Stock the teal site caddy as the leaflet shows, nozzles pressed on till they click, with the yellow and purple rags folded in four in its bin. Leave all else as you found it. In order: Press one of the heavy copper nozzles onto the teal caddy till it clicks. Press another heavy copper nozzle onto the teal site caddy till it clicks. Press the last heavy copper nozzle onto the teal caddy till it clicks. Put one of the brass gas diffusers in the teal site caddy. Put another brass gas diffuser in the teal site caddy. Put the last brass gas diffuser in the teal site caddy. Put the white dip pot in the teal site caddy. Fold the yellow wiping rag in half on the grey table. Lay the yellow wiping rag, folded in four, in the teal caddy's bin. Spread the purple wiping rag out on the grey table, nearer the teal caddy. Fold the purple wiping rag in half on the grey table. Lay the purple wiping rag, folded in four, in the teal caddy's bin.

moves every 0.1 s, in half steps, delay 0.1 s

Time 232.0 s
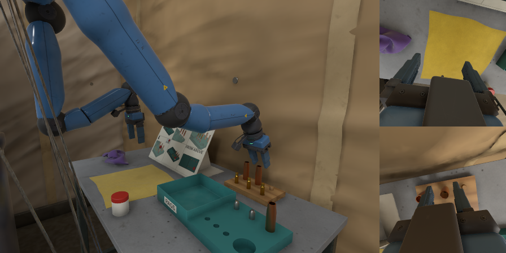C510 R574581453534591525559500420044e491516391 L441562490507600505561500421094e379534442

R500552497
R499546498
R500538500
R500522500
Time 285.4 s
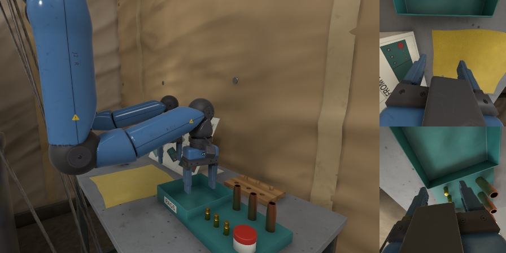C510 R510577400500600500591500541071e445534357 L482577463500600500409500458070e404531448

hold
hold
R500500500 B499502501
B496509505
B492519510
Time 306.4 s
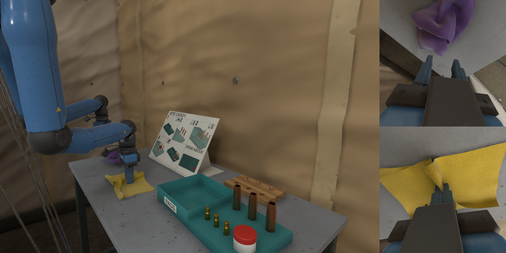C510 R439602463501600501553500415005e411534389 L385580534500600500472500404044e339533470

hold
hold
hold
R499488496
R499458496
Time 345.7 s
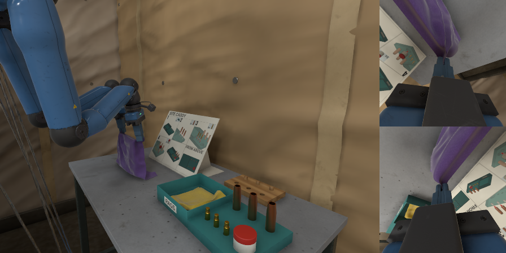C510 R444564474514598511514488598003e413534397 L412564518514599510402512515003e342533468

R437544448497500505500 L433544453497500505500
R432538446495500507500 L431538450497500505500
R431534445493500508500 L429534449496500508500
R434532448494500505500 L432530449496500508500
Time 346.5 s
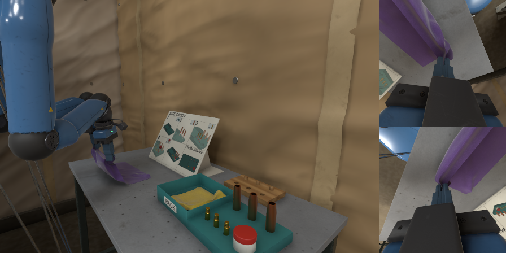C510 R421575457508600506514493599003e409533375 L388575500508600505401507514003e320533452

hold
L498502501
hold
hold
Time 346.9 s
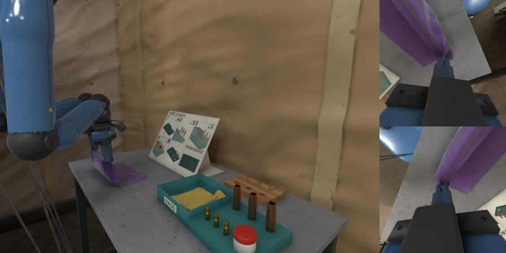C510 R421576457507600506515493599003e409533375 L388576500507600505401506514003e320533452

hold
R517518509497494502500 L511516504500494503500
R538534523495488504500 L525532509497488505500
R551544533494488505500 L535542518495488507500
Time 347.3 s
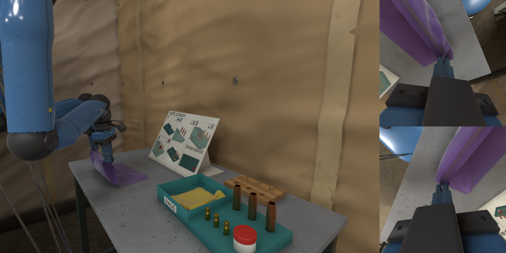C510 R425579459505600505510495599003e409534379 L391579501505600504401505510003e322534454

R556548540494490505500 L543548530497492505500
R556546545 L549548540498496501500
R554544546503498498500 L551544546503498498500
R553540545510500490500 L551538546508500491500
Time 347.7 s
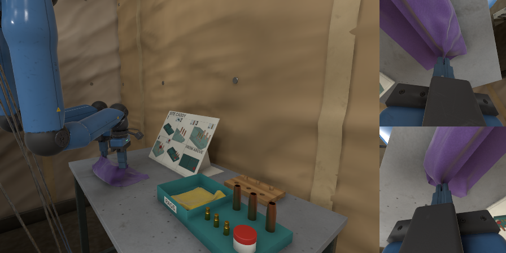C510 R435588468503600503506497600003e411534391 L400588508503600502400503506003e333534462

R549534543512500486500 L548532541513500487500
R535530531 L533530530508500494500
R521530517498500501500 L519530518498500501500
R508526507492500509500 L507526509493500508500
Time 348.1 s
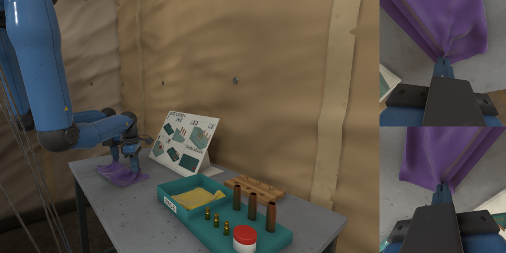C510 R444595475509599508506492600003e414534396 L409595515508599507400508506003e339534466

R500520500489500511500 L500520503491500512500
R498520497490500510500 L496518498490500510500
R498520497493500508500 L495520497493500508500
R499512498
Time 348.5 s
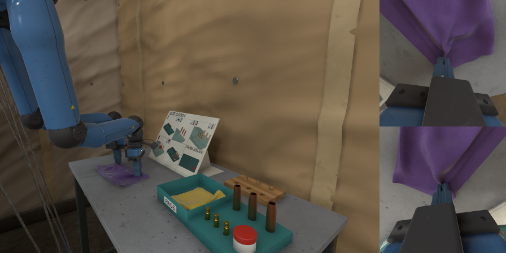C510 R445600476501600501506499600003e416533401 L409600516501600501400501506003e344533470

L499504498
L499502498498500501500
hold
hold
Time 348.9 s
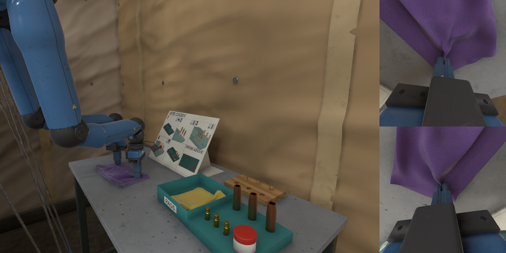C510 R445601476500600501506499600003e416533401 L409601516500600500400500506003e345533470

R509500498498500501540 L500500510500500500540
R518500496498500501540 L501500517502500499540
R520500497499500498540 L502500522503500500540
R522500496499500498540 L499500521501500502540
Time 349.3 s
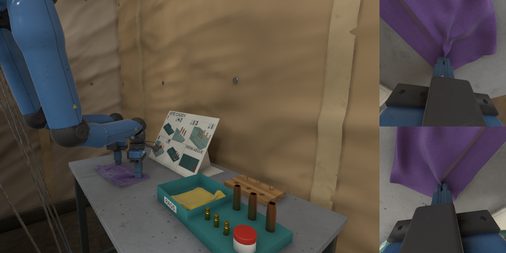C510 R447601475500600500506500600013e417533402 L409601519500600500400500506003e346532471

R513500497499500498534 L498500514500500500540
L498498504500500500533
hold
hold
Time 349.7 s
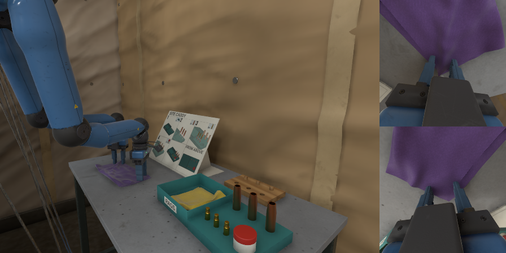C510 R449601475500600500506500600047e417533403 L409601520500600500400500506043e346532472

hold
hold
hold
hold
R500472500 L500472500
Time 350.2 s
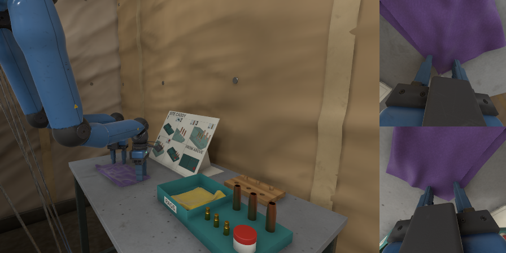C510 R449601475500600500506500600047e417533403 L409601520500600500400500506046e346532472

R498448501500502500534 L499446498500498500500
R494452502500512500500 L492450499500484500500
R488468504500526500500 L483466498500472500500
R487482505500532500500 L480478498500466500500
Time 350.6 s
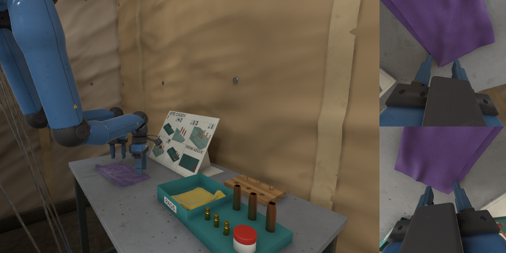C510 R448593476500600500513500599047e417533402 L408592520500600500400500497046e344533471

R486490508500534500500 L482486499500464500500
R486492508501536502500 L482490499498462501500
R485492507501536502500 L480488498498462501500
R485494507500534500500 L480488498500464500500
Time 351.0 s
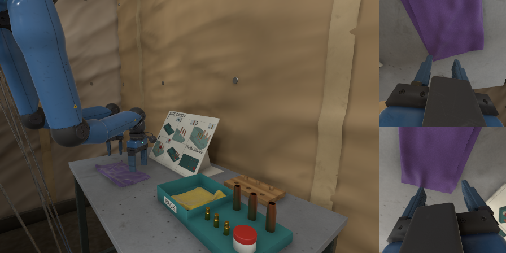C510 R445590477500600500539500592081e416533402 L404589520500600500405500470046e342533469

R483494508500534500500 L479488499500464500500
R483494508500534500500 L478488497500464500500
R485492507500534500500 L480488498501464502500
R485492507500534500500 L480488498501464502500
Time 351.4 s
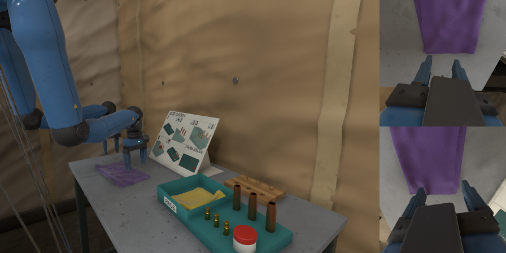C510 R441589479500600500562500579081e416533403 L399586519500600500417500444046e339534467

R485494507498536501500 L480488498500462500500
R485494507498536501500 L479488499500462500500
R485492507500534500500 L480486498500464500500
R485492507500534500500 L480488498500464500500
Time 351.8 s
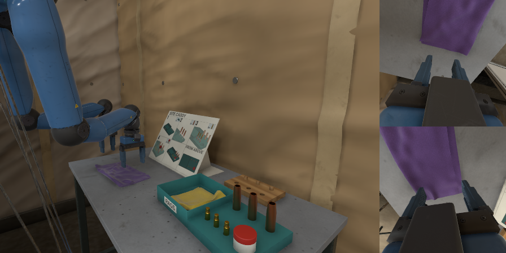C510 R438588480500600499581500559081e415532404 L395583519500600501436500423046e336534465

R485494507500534500500 L479488499500464500500
R485494507500534500500 L479488499500464500500
R485492507501534502500 L480488498500464500500
R483492508501536502500 L480488498498464501500
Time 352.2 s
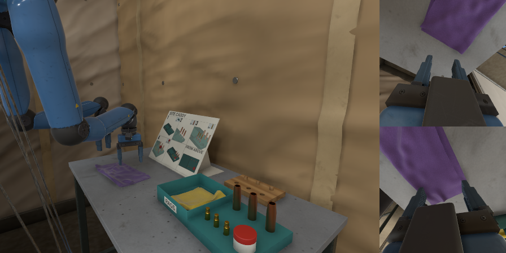C510 R435586482500600500594500535081e415532405 L390581519500600501460501408046e333534463

R483494508500536500500 L480488498498464501500
R485494507500534500500 L480486498500464500500
R485494507500534500500 L480488498500462500500
R485492507500534500500 L479488499500462500500
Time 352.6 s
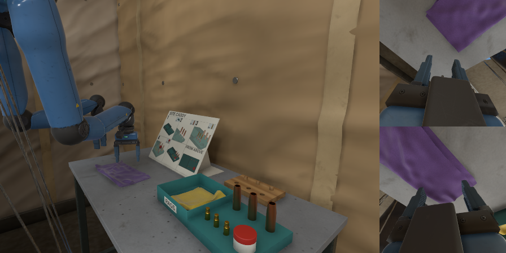C510 R431585484500600500600500509081e414532406 L386578518500600500488500401046e332534461

R485492507500534500500 L479488499500464500500
R485492507500536500500 L480488498500464500500
R485494507500534500500 L480488498500464500500
R485494507500534500500 L480488498500464500500
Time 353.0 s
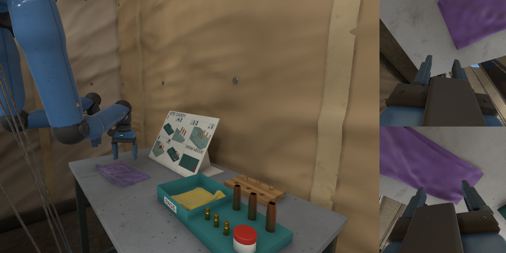C510 R428583485500600500598500481081e414532407 L381575518500600500516500401046e330534459

R485494507500536500500 L480488498500464500500
R485492507500534500500 L480486498500464500500
R485492507500534500500 L480488498500464500500
R486494508501534502500 L480488498498464501500
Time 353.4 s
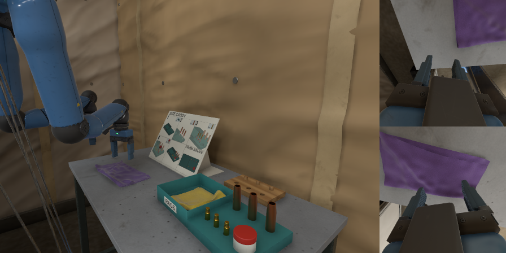C510 R425582487500600500590500456081e413532409 L377572518501600500543500410046e328534456

R486494508501534502500 L479488499498464501500
R483492508500534500500 L479488499500462500500
R485492507500532500500 L480488498501462502500
R488496504500526500500 L482488499503464500500
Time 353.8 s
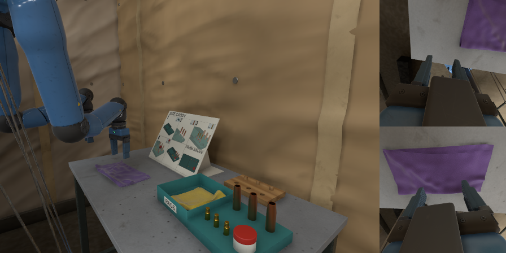C510 R421580489500600500575500434081e413531410 L372570517500600500567500426046e327534455

R491496502500518500500 L482488499503466498500
R496498501500510500500 L484490500503474498500
L489494499502482499500
L494496499500490500500
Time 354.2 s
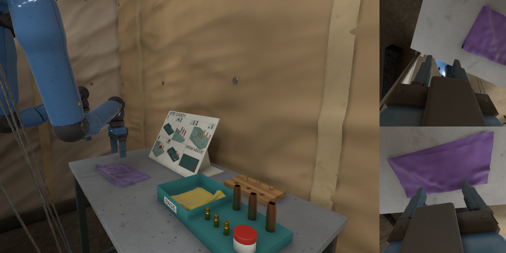C510 R420580489500600500566500425081e412531410 L368568517501600502583500444046e326534452

L500498500500496500500
hold
hold
R501526502
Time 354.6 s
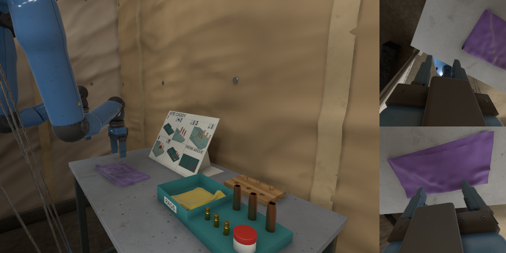C510 R420580489500600500567500425081e412531410 L368567517501600502584500446046e326534452

R504554505500498500500
R505570506500496500500
R506572508500496500500
R505562506
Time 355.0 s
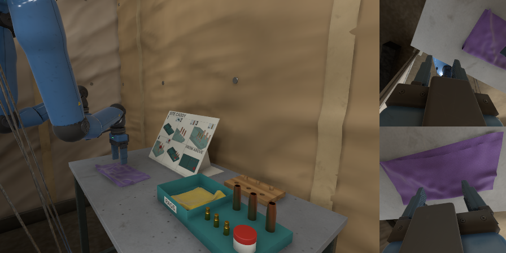C510 R421594491500600499568500427081e413531412 L368567517501600502584500446046e326534452

R502548503501498502500
R501538502
R500532500
R500518500
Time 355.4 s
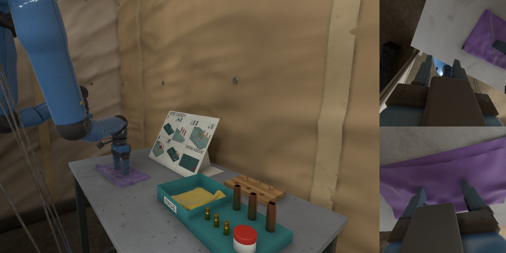C510 R421602491499600500569500427081e413530413 L368567517501600502584500446046e326533452

R499518496500500500500
hold
hold
R499518496498500501490
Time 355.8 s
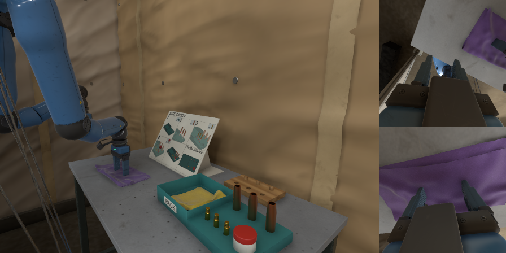C510 R421602491500600500569500427081e413530413 L368567517501600502584500446046e326534452

R499518496498500501490
R499518496500500500490
hold
R499518496498500501490
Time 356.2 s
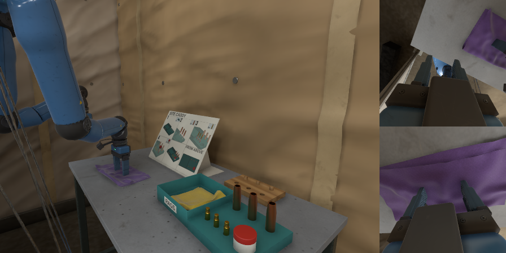C510 R421602492500600500569500427071e413530413 L368567517501600502584500446046e326534452

R501518494498500501490
R501518494498500501490
R501518494498500501490
R501518494498500501490
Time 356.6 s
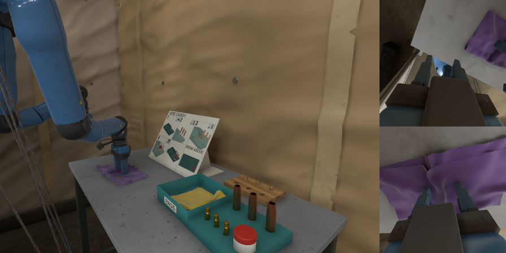C510 R421602492500600500569500428052e413530414 L368567517501600502584500446046e326534452

R501518494500500500490
R501518494500500500490
R501518494498500501490
R501518494498500501490
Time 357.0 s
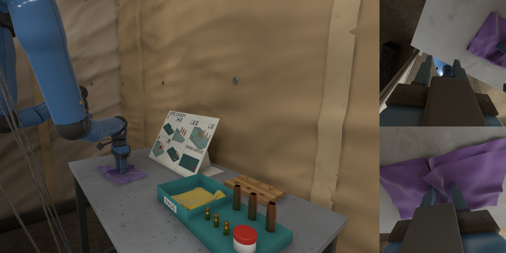C510 R421602492500600500569500428034e413530413 L368567517501600502584500446046e326534452

R501518494498500501490
R498518494498500501490
R499518496498500501490
R501518494498500501492
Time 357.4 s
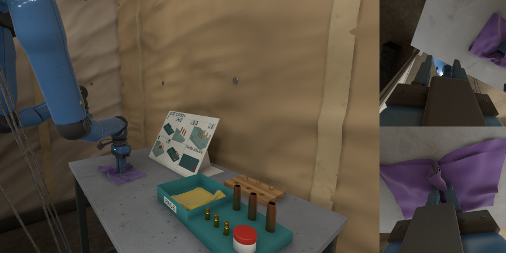C510 R421602492500600500569500428017e413530414 L368567517501600502584500446046e326534452

R499518493500500500492
R499518493500500500495
R499518493498500501495
hold
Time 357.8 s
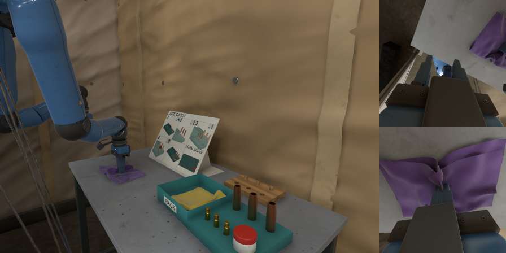C510 R421602492500600501569501428004e413530413 L368567517501600502584500446046e326534452

R501518494
R501518494497500500500
R501518494497500500490
hold
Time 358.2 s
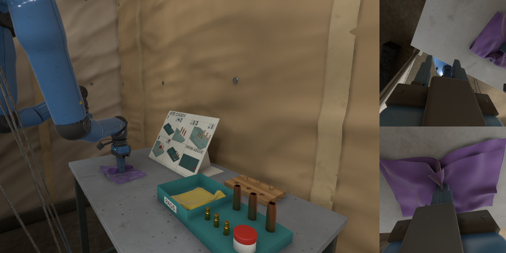C510 R421602492500600501569500427003e413530413 L368567517501600502584500446046e326534452

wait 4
R501490494
R501460494
R500424500
R500402500
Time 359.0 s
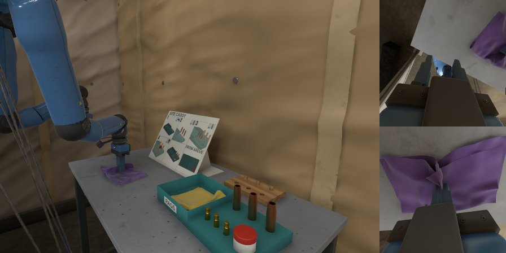C510 R421596491500600500569500428003e413531412 L368567517501600502584500446046e326534452

R500394497
R503394498
R515402490500498500500
R531416481503492498500
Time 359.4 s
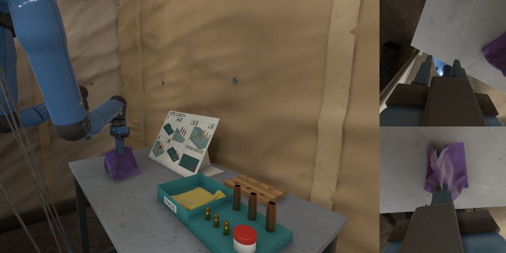C510 R422573491500600501569500428003e413530413 L368567517501600502584500446046e326534452

R545440473507482492500
R557462466507474487500
R570480456503470485500
R577490450499468486500 L499500498
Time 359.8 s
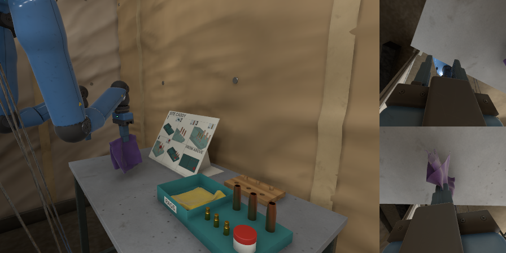C510 R433561484506600506579499439003e415532407 L368567517501600502584500446046e326534452

R581492447496466485500
R582492449493466485500
R581494447490466487500
R581494447489466489500
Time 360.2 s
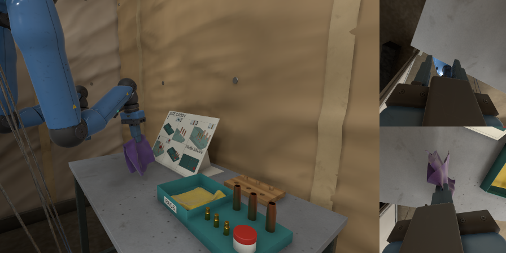C510 R451559472515599505592489461003e416533400 L368567517501600502584500446046e326534452

R581494447493466488500
R582492446496466488500
R582492446497466487500
R583492447499466486500
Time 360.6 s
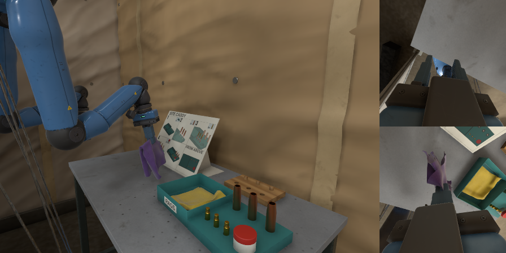C510 R468558461521598505597480487003e416534396 L368567517501600502584500446046e326534452

R582492449497466487500
R582492449497466487500
R582492449499466486500
R582492449500466487500
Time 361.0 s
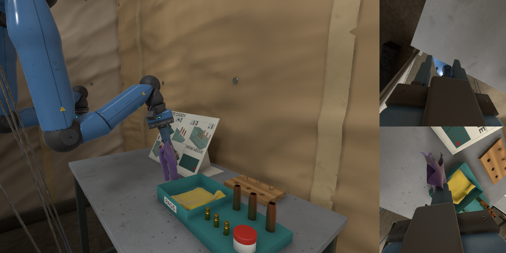C510 R486556449528595511595471512003e417534393 L368567517501600502584500446046e326534452

R582492449499466488500
R582492449497466487500
R580490450497466487500
R575492454499468488500
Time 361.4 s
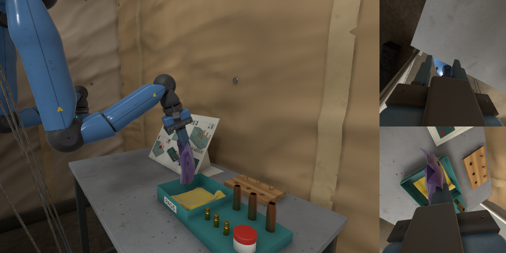C510 R504555438532593518585463537003e422533393 L368567517501600502584500446046e326534452

R562494462500474490500
R543494471499482493500
R522496486499490496500
hold
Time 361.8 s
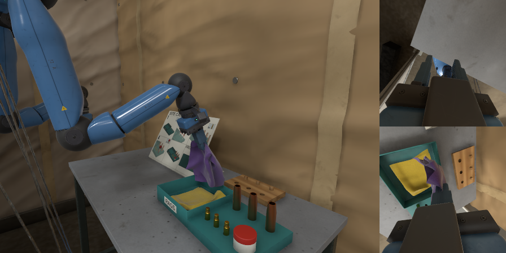C510 R517554430534591524575458551003e427532393 L368567517501600502584500446046e326534452

hold
hold
hold
hold
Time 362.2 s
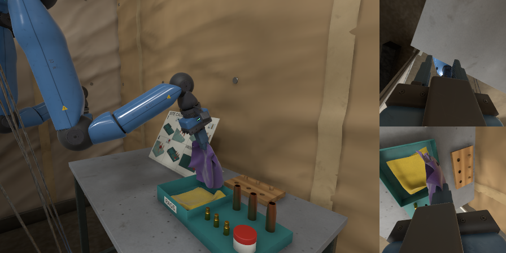C510 R516554430534591524575458551003e427532393 L368567517501600502584500446046e326534452

hold
R522504516
R545508531
R562512543
